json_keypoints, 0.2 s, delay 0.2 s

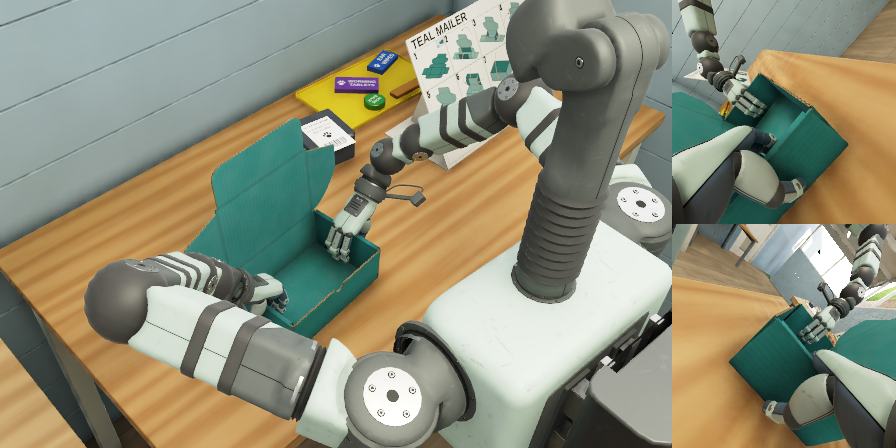R 508 -111 24, -5 17 -98, -17 97 18, 22, tips 13 22 104, 18 56 106, 3 57 105, -11 57 102. L 468 106 36, 0 0 -100, -19 98 0, 24, tips 12 -21 103, 18 -57 104, 4 -57 104, -10 -58 102. Base. Camera -195 485 1010, 56 -44 -70, -62 -78 0
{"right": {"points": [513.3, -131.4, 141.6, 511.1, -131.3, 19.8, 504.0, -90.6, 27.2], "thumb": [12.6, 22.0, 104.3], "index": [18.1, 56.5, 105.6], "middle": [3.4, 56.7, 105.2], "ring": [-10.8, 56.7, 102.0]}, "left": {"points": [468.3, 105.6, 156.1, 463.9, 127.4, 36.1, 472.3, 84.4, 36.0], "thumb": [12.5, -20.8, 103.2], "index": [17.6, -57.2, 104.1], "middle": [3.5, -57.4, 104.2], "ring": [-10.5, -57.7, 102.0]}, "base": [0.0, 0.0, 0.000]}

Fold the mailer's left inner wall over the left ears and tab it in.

{"right": {"points": [512.1, -128.9, 135.2, 509.2, -130.3, 13.5, 502.1, -89.8, 20.3], "thumb": [12.7, 21.8, 104.3], "index": [18.1, 56.4, 105.7], "middle": [3.4, 56.3, 105.2], "ring": [-10.8, 56.6, 101.9]}, "left": {"points": [464.8, 121.2, 155.5, 464.9, 121.7, 34.9, 469.6, 97.3, 37.4], "thumb": [14.6, -39.9, 98.0], "index": [16.8, -49.2, 102.3], "middle": [3.5, -51.6, 102.8], "ring": [-10.6, -53.5, 101.3]}, "base": [0.1, 0.0, 0.000]}
